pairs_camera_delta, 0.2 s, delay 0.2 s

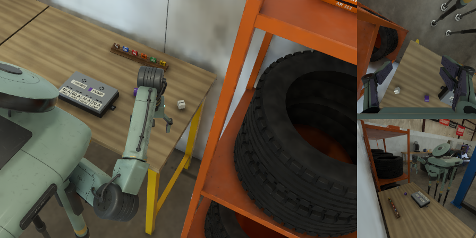R -94 36 1232, -5 62 78, -100 -1 -6, 102. Base. Camera 1234, 9 -60 -80

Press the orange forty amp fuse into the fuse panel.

position x=+21 y=-57 z=+43 rotation rx=+4.6 ry=+1.7 rz=+16.2 grip=-53 | base forward=+0 left=+0 turn_left=+0.0
